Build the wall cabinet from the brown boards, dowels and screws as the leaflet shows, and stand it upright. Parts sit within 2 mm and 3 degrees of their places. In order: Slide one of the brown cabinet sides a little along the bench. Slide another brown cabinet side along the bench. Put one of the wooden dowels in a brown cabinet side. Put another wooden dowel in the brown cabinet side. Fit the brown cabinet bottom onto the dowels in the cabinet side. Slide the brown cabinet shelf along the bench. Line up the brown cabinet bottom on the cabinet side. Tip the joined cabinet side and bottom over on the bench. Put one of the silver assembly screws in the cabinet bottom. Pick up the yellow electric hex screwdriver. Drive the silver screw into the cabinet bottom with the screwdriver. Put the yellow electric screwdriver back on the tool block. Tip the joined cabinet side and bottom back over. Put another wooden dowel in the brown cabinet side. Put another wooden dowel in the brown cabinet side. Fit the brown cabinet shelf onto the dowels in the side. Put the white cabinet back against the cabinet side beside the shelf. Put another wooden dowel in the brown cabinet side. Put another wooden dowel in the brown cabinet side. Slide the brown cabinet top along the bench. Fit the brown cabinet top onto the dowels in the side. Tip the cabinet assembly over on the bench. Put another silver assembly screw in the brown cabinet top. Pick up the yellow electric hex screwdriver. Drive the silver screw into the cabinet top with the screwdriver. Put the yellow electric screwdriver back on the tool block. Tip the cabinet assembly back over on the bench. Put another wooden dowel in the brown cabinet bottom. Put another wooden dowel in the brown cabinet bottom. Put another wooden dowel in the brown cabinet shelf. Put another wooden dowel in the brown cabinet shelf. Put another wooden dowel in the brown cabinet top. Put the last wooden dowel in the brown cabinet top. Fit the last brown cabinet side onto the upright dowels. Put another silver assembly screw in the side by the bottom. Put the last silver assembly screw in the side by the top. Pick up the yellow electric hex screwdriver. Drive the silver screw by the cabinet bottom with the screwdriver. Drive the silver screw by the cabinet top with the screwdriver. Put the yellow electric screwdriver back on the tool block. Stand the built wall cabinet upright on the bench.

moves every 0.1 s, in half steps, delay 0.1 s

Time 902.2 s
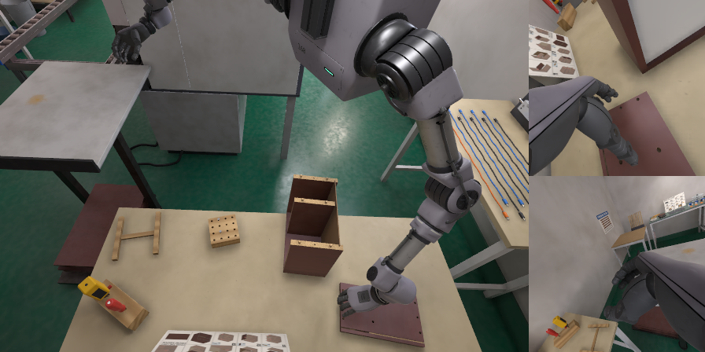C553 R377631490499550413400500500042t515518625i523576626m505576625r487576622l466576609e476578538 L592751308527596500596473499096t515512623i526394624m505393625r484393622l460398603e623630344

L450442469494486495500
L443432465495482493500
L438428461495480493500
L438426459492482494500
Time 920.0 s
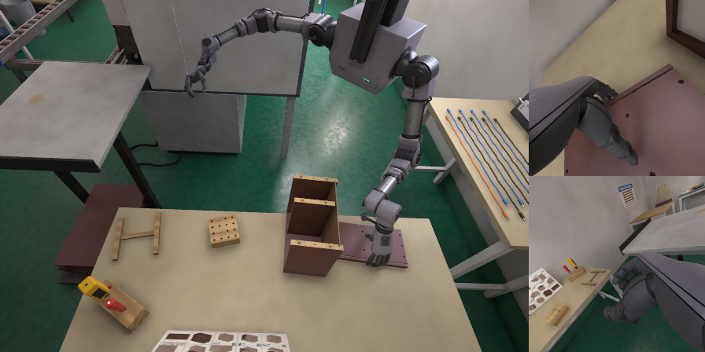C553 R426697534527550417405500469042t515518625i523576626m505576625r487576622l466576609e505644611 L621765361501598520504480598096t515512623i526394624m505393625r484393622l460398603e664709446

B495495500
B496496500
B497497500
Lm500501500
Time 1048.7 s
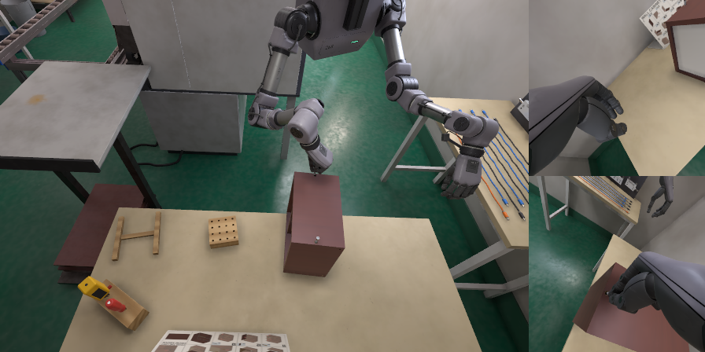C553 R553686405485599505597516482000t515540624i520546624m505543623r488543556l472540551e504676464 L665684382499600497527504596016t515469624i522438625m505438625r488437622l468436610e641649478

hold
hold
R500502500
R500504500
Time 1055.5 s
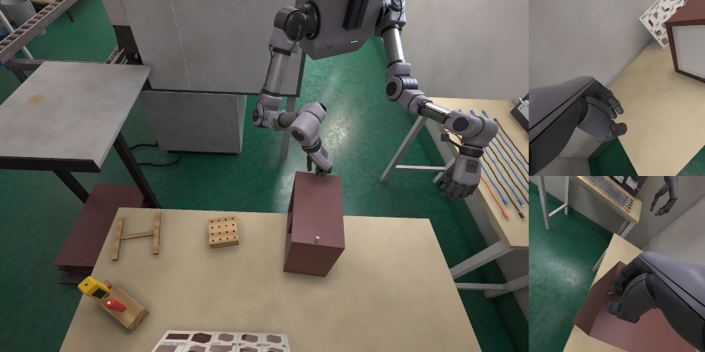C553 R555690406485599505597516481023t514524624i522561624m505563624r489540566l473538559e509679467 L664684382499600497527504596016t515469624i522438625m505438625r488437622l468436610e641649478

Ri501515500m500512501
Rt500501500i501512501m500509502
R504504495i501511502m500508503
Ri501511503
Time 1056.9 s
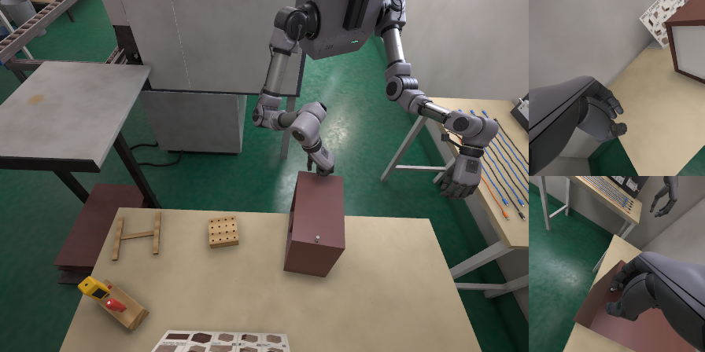C553 R556690406485599505597515482028t515525625i522566625m505570626r489540566l473538559e508679467 L664684382499600497527504596016t515469624i522438625m505438625r488437622l468436610e641649478

R496512502t500499500m500499499
R493510502t500496500i502522501m500502499
R493506502t500499500i501515501m500500499
R494498500t500496500i500496499m500504500
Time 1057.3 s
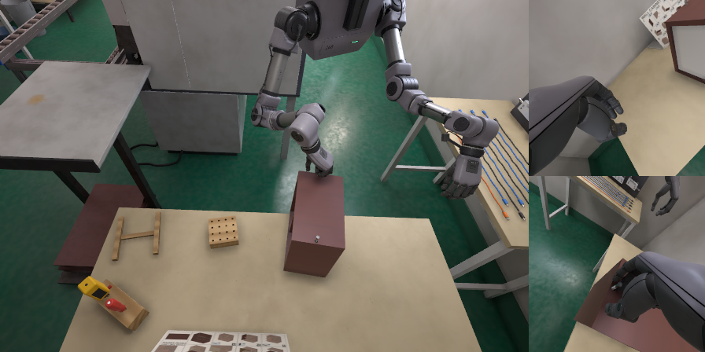C553 R555691407485599505597515482042t515522624i524587627m505571624r489540566l473538559e506679468 L665684382499600497527503596016t515469624i522438625m505438625r488437622l468436610e641649478

R494498500t500494500m500507501
R494498500t500494500i499493499m500507501
R493498502t500497500m500503501
R494500500t500496500i500501500m500504500
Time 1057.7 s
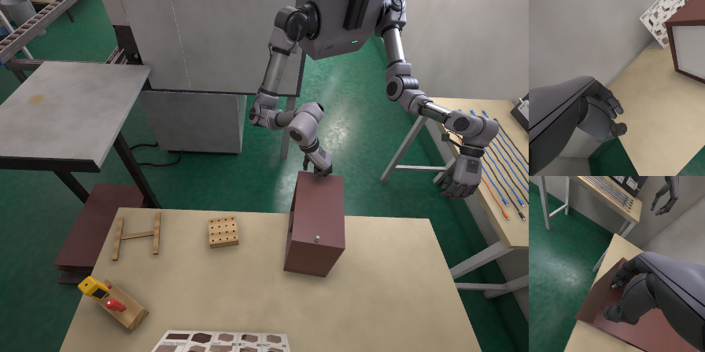C553 R553690407485599505597516481047t515516625i523579626m505578625r489540566l473538559e504678468 L665684382499600497527504596016t515469624i522438625m505438625r488437622l468436610e641649478

R494500500t500498500i500500499m500501500
R494500500t500495500i500504500m500504500
R493500502t500499500i500501500m500501500
R494500500t500496500i500504500m500504500
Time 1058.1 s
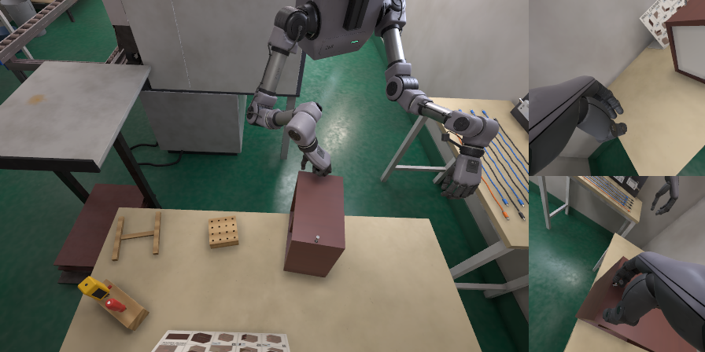C553 R552690407485599505597516481054t515513625i524582626m505581625r489540566l473538559e502678468 L665684382499600497527504596016t515469624i522438625m505438625r488437622l468436610e641649478

R494498500t500499500i500502500m500501500
R494498500t500495500i500505500m500505500
R494500500t500494500i501507500m500507500
R497500500i501507500m500507500
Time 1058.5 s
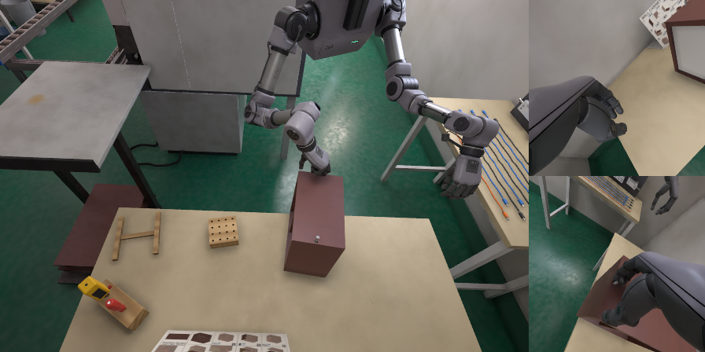C553 R551690407485599505597516481064t515508625i524588626m505586626r489540566l473538559e499677468 L665684382499600497527504596016t515469624i522438625m505438625r488437622l468436610e641649478

Ri500504500m500503500
Ri500499500
Ri500497500m500499500
hold
Rm500499500
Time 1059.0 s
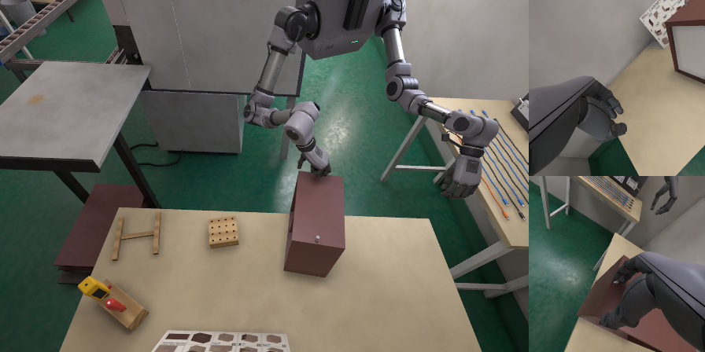C553 R551690407485599505597516481068t515505625i524589625m505589626r489540566l473538559e499677468 L665684382499600497527504596016t515469624i522438625m505438625r488437622l468436610e641649478

hold
R503500500
R508500499
R513496497
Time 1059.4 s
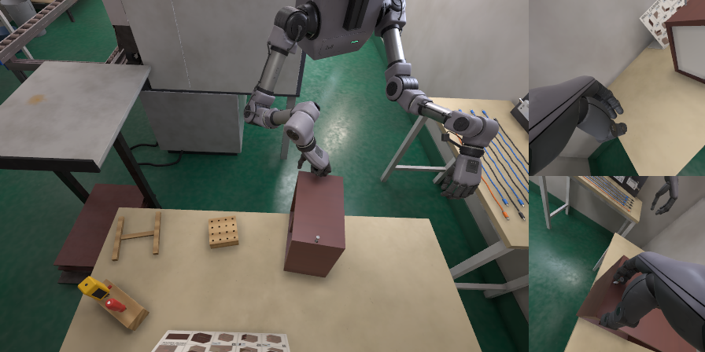C553 R551690407485599505597516481068t515505625i524589626m505589626r489540566l473538559e501677468 L665684382499600497527504596016t515469624i522438625m505438625r488437622l468436610e641649478

R513488497500500497500
R507474498500500494500
R500462500498500493500
R497454500496500492500
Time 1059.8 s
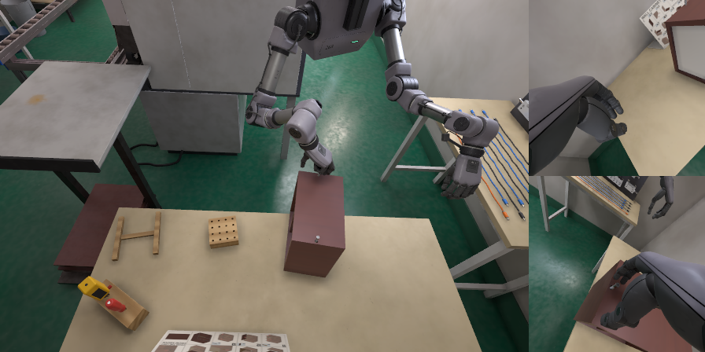C553 R553685407488599504597512481068t515505625i524589626m505589626r489540566l473538559e499675466 L665684382499600497527504596016t515469624i522438625m505438625r488437622l468436610e641649478

R497456500496500492500
R497464500498500493500
R500472500500500494500
R500484500
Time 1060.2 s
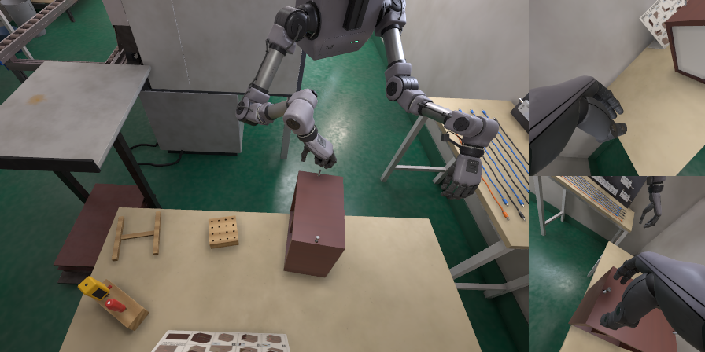C553 R553677407493600502598507481068t515505625i524589626m505589626r489540566l473538559e491670463 L665684382499600497527504596016t515469624i522438625m505438625r488437622l468436610e641649478

hold
hold
hold
hold
L508502528500492500500
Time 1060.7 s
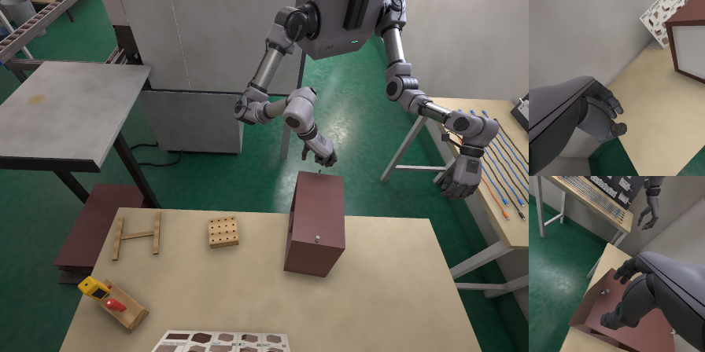C553 R553676407494600502598507481068t515505625i524589626m505589626r489540566l473538559e490669462 L665684382499600497527504596016t515469624i522438625m505438625r488437622l468436610e641649478

L516504558500486500500
L523510585502480501500
L525508594502476501500
L529508603503474500500
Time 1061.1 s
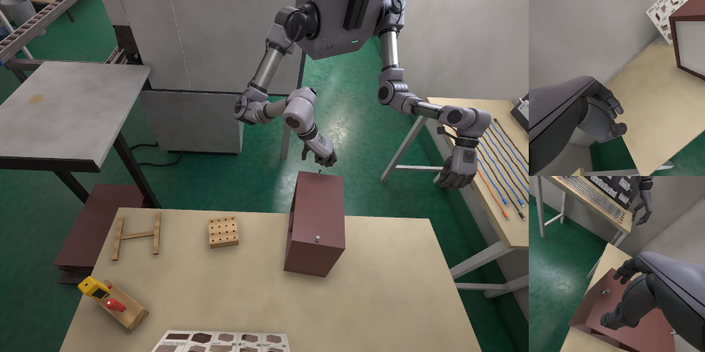C553 R553676407494600502598507481068t515505625i524589626m505589626r489540566l473538559e490669462 L669685397499600496513504599016t515469624i522438625m505438625r488437622l468436610e637663488

L529508603504474501500
L530508604504472501500
L527508601503474500500
L528510604503474500500
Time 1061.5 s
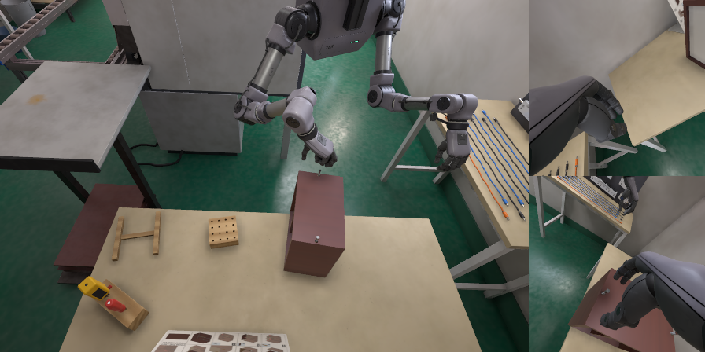C553 R553676407494600502598507481068t515505625i524589626m505589626r489540566l473538559e490669462 L675687419500600498494502600016t515469624i522438625m505438625r488437622l468436610e634675502

L529510603503474503500
L529508603503474503500
L530508604503472500500
L528508604503472500500
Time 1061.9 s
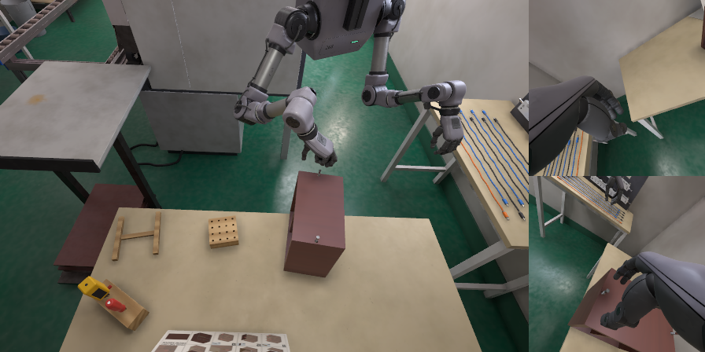C553 R553676407494600502598507481068t515505625i524589626m505589626r489540566l473538559e490669462 L682689441499600498474501597016t515469624i522438625m505438625r488437622l468436610e636684519

L526508597504476501500
L524506583504480501500
L518504559502484501500
L510502532
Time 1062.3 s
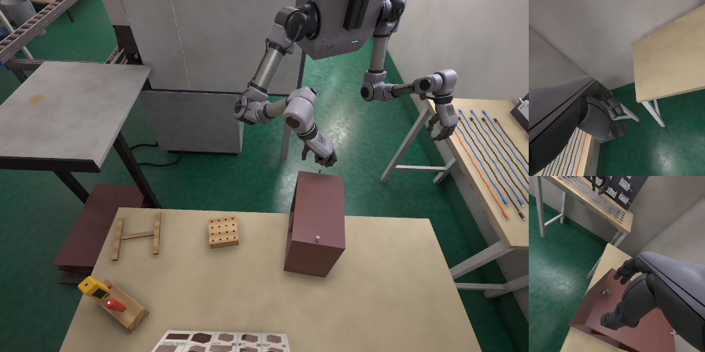C553 R553676407494600502598507481068t515505625i524589626m505589626r489540566l473538559e490669462 L686690459499600500459500591016t515469624i522438625m505438625r488437622l468436610e641688535

hold
hold
L498500499
hold
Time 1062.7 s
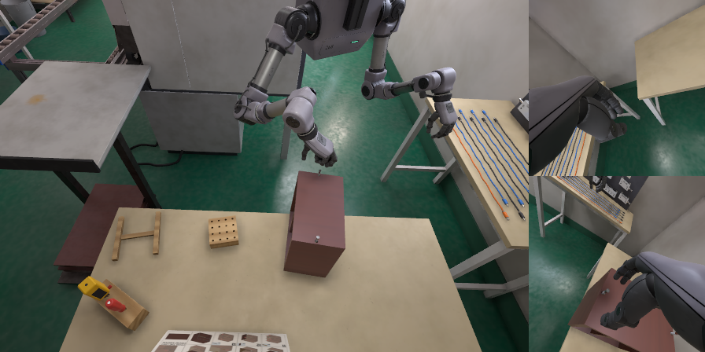C553 R553676407494600502598507481068t515505625i524589626m505589626r489540566l473538559e490669462 L687690460498600500458499591016t515469624i522438625m505438625r488437622l468436610e642688537

hold
hold
L500500500
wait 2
B500498500
B499493501
B497486502
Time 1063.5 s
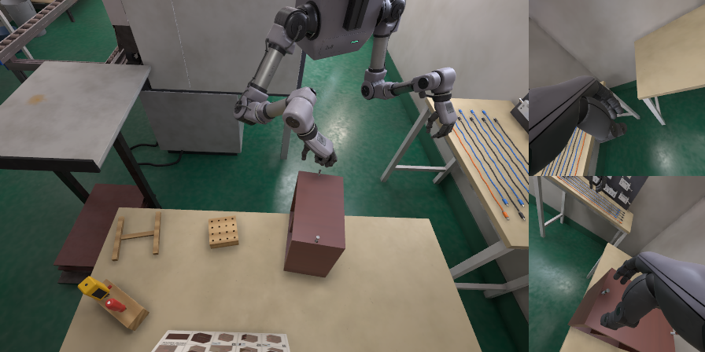C553 R552676407494600502598507481068t515505625i524589626m505589626r489540566l473538559e489669462 L686690460499600500458499591016t515469624i522438625m505438625r488437622l468436610e641688536

B496479502
B495471503
B494464504
B493457505
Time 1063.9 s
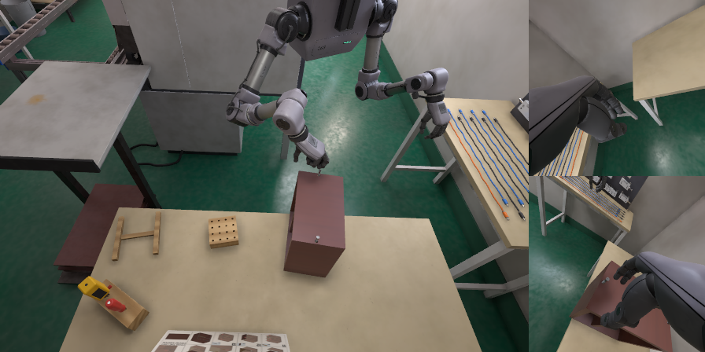C553 R542676403494600502598507482068t515505625i524589626m505589626r489540566l473538559e479669458 L675690458499600500458499591016t515469624i522438625m505438625r488437622l468436610e629688534

B492452505
B491447506
B491443507
B490438507
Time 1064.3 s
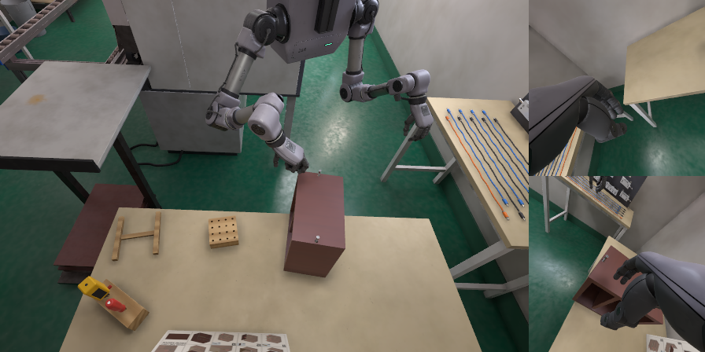C553 R522676397493600502598507484068t515505625i524589626m505589626r489540566l473538559e458669450 L655690454499600500456499590016t515469624i522438625m505438625r488437622l468436610e607688529

B489434507
B488431507
B488430508
B489428508
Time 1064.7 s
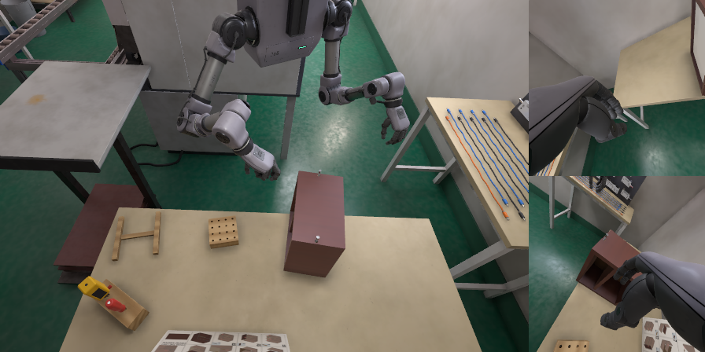C553 R497676388493600502599507486068t515505625i524589626m505589626r489540566l473538559e431669440 L628690448498600500454499589016t515469624i522438625m505438625r488437622l468436610e579688522

B489429508
B488429508
B488431508
B489434508
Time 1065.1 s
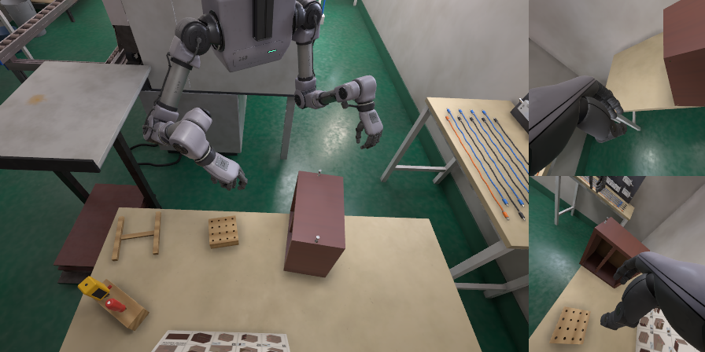C553 R470676378493600502599507488068t515505625i524588626m505589626r489540566l473538559e404669428 L599690441498600500452499588016t515469624i522438625m505438625r488437622l468436610e550689514

B490435508
B490440507
B490442506
B491448505
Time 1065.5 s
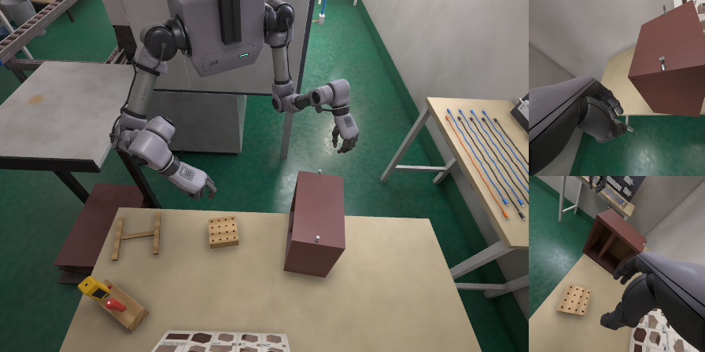C553 R448676368493600502599507491068t515505625i524589626m505589626r489540566l473538559e380669418 L576690434498600500450499587016t515469624i522438625m505438625r488437622l468436610e524688506

B493454505
B494461505
B494466504
B495473503
